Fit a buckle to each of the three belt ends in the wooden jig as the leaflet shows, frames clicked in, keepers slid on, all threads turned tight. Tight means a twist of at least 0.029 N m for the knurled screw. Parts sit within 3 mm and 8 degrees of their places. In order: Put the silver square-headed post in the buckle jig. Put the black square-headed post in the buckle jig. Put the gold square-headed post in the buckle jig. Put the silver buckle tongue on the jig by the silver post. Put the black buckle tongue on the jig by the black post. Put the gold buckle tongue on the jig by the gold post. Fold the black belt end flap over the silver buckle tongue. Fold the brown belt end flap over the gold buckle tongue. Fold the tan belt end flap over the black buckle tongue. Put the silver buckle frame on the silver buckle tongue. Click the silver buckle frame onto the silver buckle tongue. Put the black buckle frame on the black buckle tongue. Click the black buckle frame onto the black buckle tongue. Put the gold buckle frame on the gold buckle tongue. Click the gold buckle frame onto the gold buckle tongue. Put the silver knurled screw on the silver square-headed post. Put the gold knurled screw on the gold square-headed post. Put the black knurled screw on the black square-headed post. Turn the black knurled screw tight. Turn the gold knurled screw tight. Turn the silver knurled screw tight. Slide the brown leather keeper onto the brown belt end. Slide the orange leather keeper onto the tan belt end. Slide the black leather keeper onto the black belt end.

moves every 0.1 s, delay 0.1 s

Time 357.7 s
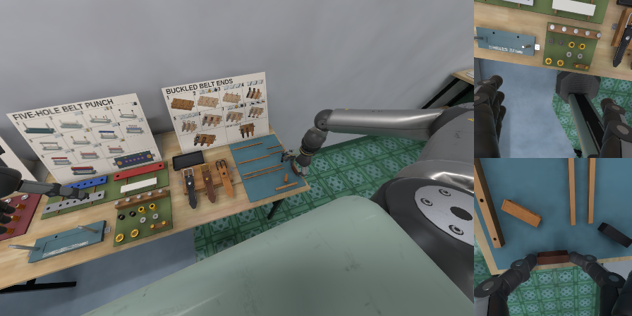C554 R573671357499600503472496596040t500470645i523603629m500528647r477603629e621560313 L389591281500600500592500538126t500576645i523426647m500426647r477426647e367513211 E478554

Rt500502500i500497503m500496499r500497502
Rt500503499i500496504m500494498r500496503
R500497499i500495504m500494499r500496503
R500494499i500494505m500495499r500494504
R496487497500499499500
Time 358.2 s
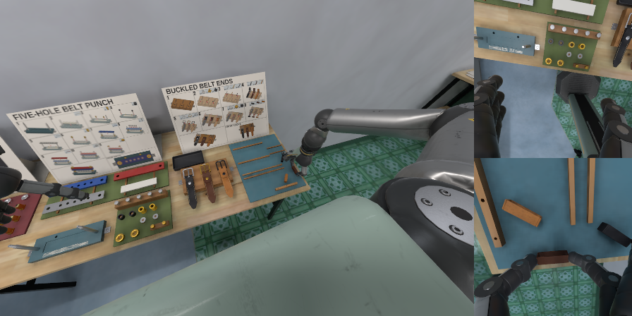C554 R573670357499600503472496596040t500470645i523598633m500528647r477599632e621560313 L389591281500600500592500538126t500576645i523426647m500426647r477426647e367513211 E478554

R490480494500496499500i500496503r500496503
R478480489500490500500
R464487482500483500500
R454493477500479500500i500499501r500498502e482500521
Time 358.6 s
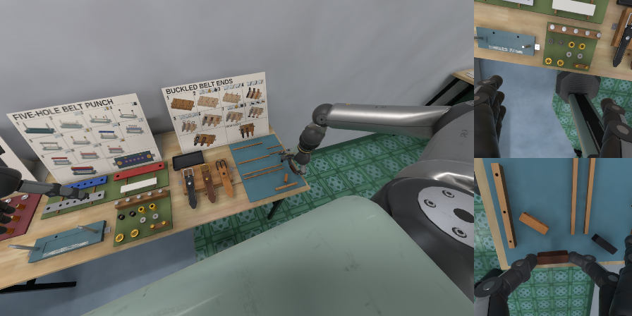C554 R566663354499600503462496592040t500470645i523594636m500528647r477594635e621559313 L389590281500600500592500538126t500576645i523426647m500426647r477426647e366513211 E478554

R452497476500478500500
R452498476499478500500
R452499475499477500500
R452499475500477500500i500501499
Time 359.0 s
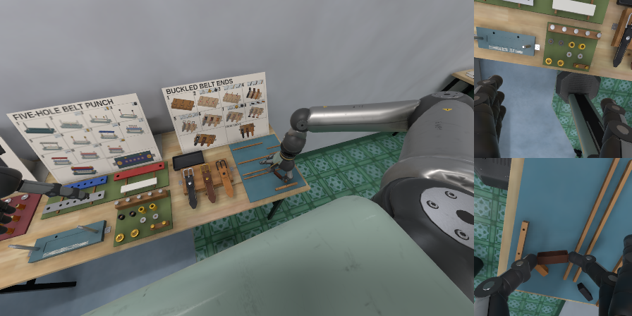C554 R545662343498600502434497575040t500470645i523593637m500528647r477593637e612560322 L389591281500600500592500538126t500576645i523426647m500426647r477426647e367513211 E478554

R452500475500478500500e459505529
R452500476499478500500e454503529
R453499476500478500500i500499500
R453499476500477501500
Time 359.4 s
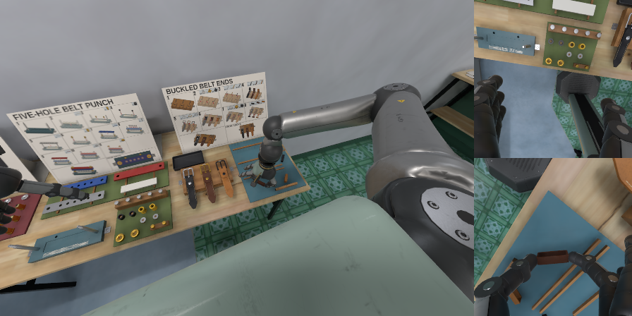C554 R524662333498600501412497548040t500470645i523594636m500528647r477593637e595562335 L389591281500600500592500538126t500576645i523426647m500426647r477426647e367512211 E478554

R452499476500477501500e447501520
R452499476500478500500e440494519
R453499476500478500500e440495514
R453499476500478501500e443502507
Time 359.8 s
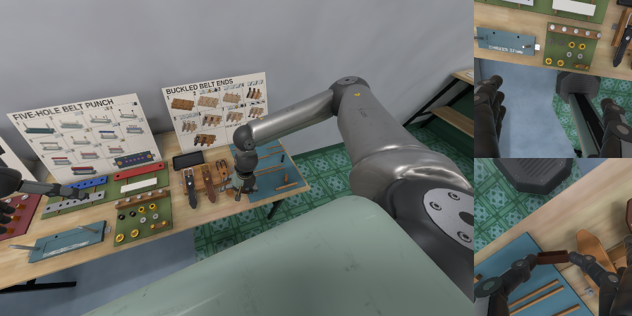C554 R503662322497600501401497516040t500470645i523593637m500528647r477593637e571563343 L389591280500600500592500538126t500576645i523426647m500426647r477426647e367513211 E478554

R453499476500478501500e445504503
R456500477500479501500e447503499
R461502480500481501500
R469505484500485501500
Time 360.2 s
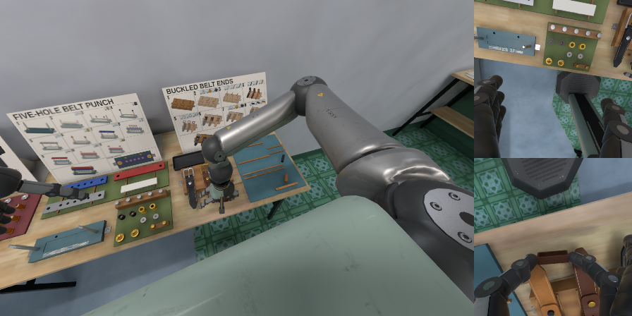C554 R483662312497600500402497483040t500470645i523593636m500528647r477593637e547563345 L389591280500600500592500538126t500576645i523426647m500426647r477426647e367513211 E478554

R479508489500490501500
R489508493500494501500
R497504497
hold
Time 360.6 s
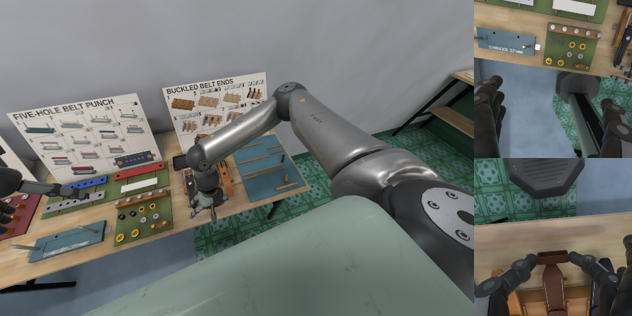C554 R475666308496600499405496470040t500470645i523593636m500528647r477593637e536566343 L389591280500600500592500538126t500576645i523426647m500426647r477426647e367513211 E478554

hold
hold
hold
hold
R502499500
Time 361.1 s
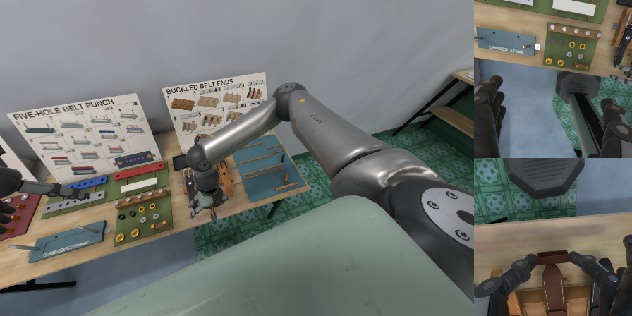C554 R475666308496600499405496470040t500470645i523593636m500528647r477593637e535566343 L389591280500600500592500538126t500576645i523426647m500426647r477426647e367513211 E478554

hold
hold
hold
R503503502500499500500
R503506506500498500500
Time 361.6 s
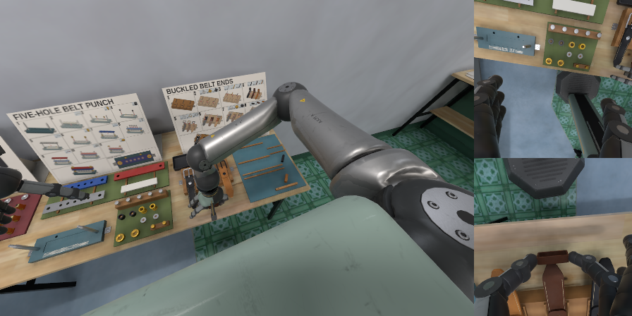C554 R475666308496600499405496470040t500470645i523593636m500528647r477593637e536566343 L389591280500600500592500538126t500576645i523426647m500426647r477426647e367513211 E478554

R501505510
R498501513500499500500
R496499515
R495499515
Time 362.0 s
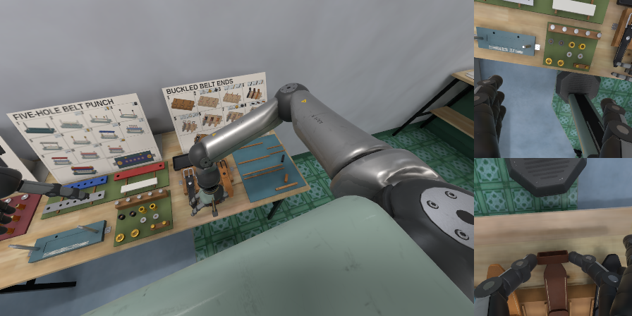C554 R475668313496600499405496468040t500470645i523593636m500528647r477593637e537567343 L389591280500600500592500538126t500576645i523426647m500426647r477426647e367513211 E478554

R495500515
R496499516
R496499515
R496499515
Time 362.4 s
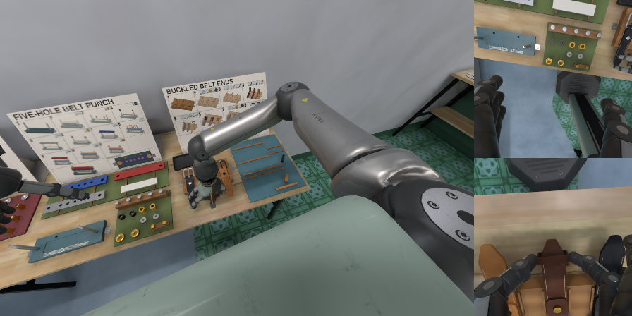C554 R472667320496600499405496468040t500470645i523593636m500528647r477593637e537566343 L389591280500600500592500538126t500576645i523426647m500426647r477426647e367513211 E478554

R496500515e496495500
R496500513
R497500511
R498500509
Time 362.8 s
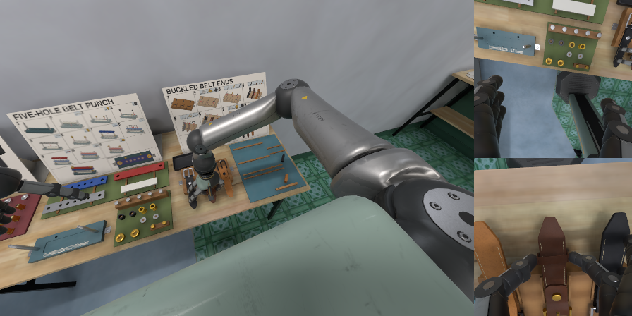C554 R470668326496600499405496468040t500470645i523593636m500528647r477593637e536564343 L389591280500600500592500538126t500576645i523426647m500426647r477426647e367513211 E478554

hold
hold
hold
Rt500502500m500497500
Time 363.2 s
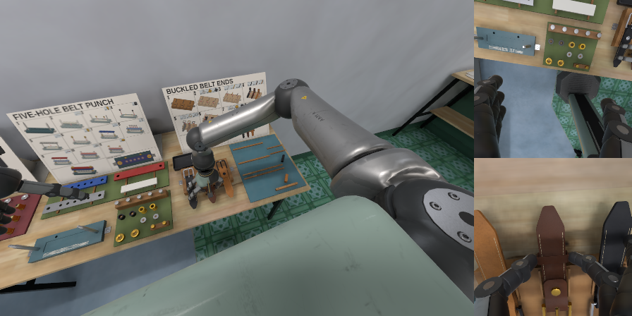C554 R469668329496600499405496468040t500470645i523593636m500528647r477593637e536564343 L389591280500600500592500538126t500576645i523426647m500426647r477426647e367513211 E478554

Rt500499500m500499500
Rm500501500
Rt500499500
Rt500499500m500501500
Rt500498500m500502500
Rt500496500m500504500
Ri500501499r500501499
Ri500505496r500505496
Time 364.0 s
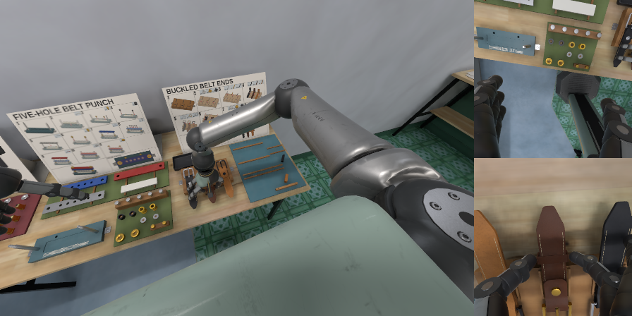C554 R469668329496600499405496468045t500468645i523593636m500530647r477593637e536564343 L389591280500600500592500538126t500576645i523426647m500426647r477426647e367513211 E478554

Rt500499500i500507495r500507494
Ri500508495r500508494
Ri500506496
Rr500504497
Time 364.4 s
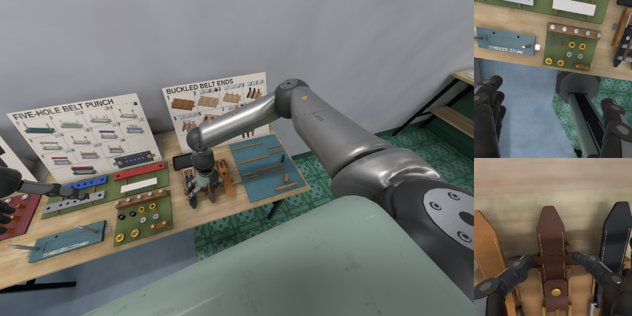C554 R469668329496600499405496468049t500466645i523599632m500533647r477599632e536564343 L389591280500600500592500538126t500576645i523426647m500426647r477426647e367513211 E478554

Ri500501499
hold
R501496500
R501491500i500502498
R506485500500499500500
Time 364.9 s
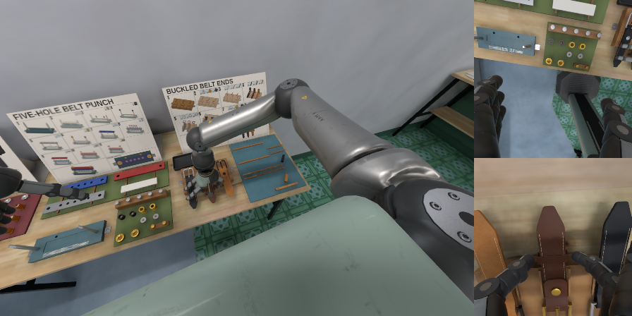C554 R469667329496600499405496468049t500466645i523600631m500533647r477603629e536564343 L389591280500600500592500538126t500576645i523426647m500426647r477426647e367513211 E478554

R513481501500497500500
R525483503500493500500i500504497
R540489507500489500500
R549495508500486499500i500502498
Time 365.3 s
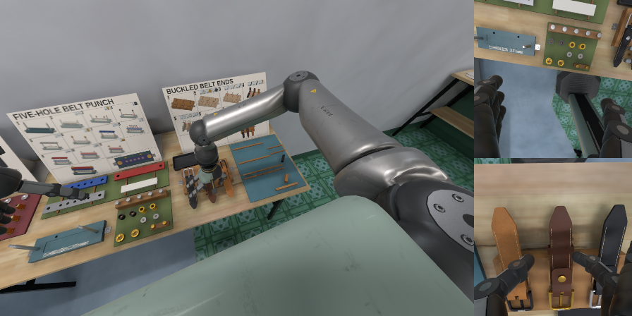C554 R475660330496600499407496462050t500466645i523601631m500533647r477603629e543559345 L389591280500600500592500538126t500576645i523426647m500426647r477426647e367513211 E478554

R552498509500485499500e544491500
R552499508500485500500e546491498 Le500500502
R551500508499485500500e547491495
R552500508499485499500
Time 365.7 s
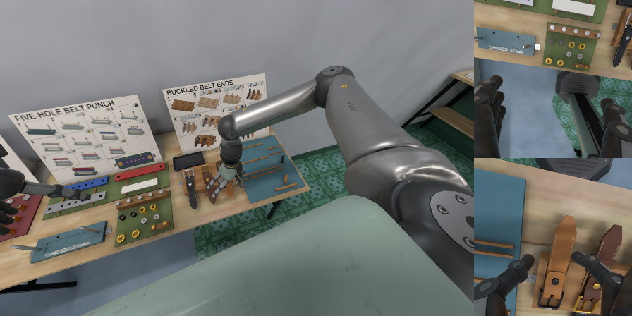C554 R496660334497600499418497443050t500466645i523603629m500533647r477603629e563556345 L389592280500600500592500538126t500576645i523426647m500426647r477426647e367513211 E478554

R551498509500485499500
R552500508500485499500
R552500509500486500500
R552500508499485500500e546496479
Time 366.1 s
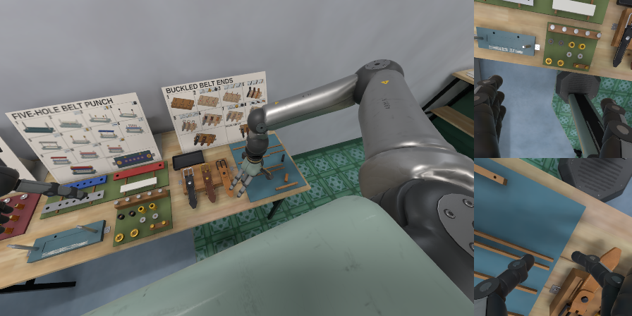C554 R518658338498600498433497426050t500466645i523603629m500533647r477603629e584552340 L389590280500600500592500538126t500576645i523426647m500426647r477426647e367512210 E478554

R552499508499485500500e541494477
R550499508500485499500
R550501508500485499500
R547502508500486500500
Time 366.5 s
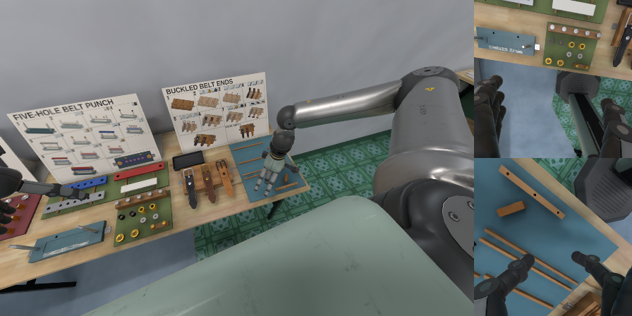C554 R540659342499600497451496413050t500466645i523603629m500533647r477603629e603551330 L389591280500600500592500538126t500576645i523426647m500426647r477426647e366513211 E478554

R542505507500488500500
R531510504500491500500e516508483
R518514502500495499500e505509494
R508513501500497499500
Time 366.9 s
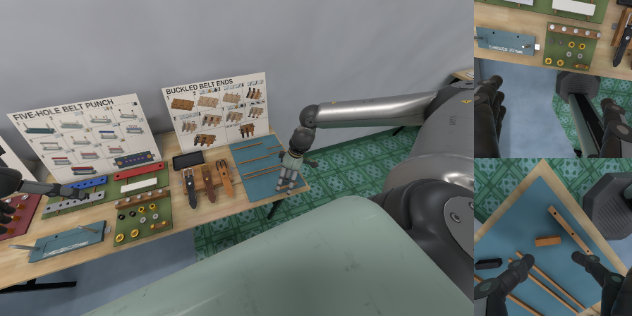C554 R558662345499600496467496406050t500466645i523603629m500533647r477603629e615553320 L389591281500600500592500538126t500576645i523426647m500426647r477426647e366513211 E478554

hold
hold
hold
hold
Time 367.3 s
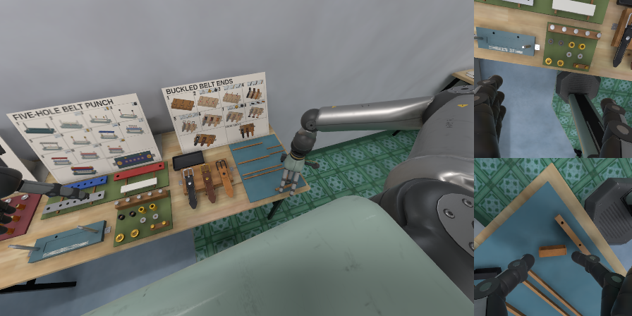C554 R560666345500600496470496405050t500466645i523603629m500533647r477603629e615555319 L389591281500600500592500538126t500576645i523426647m500426647r477426647e367513211 E478554

hold
hold
R499499499
hold
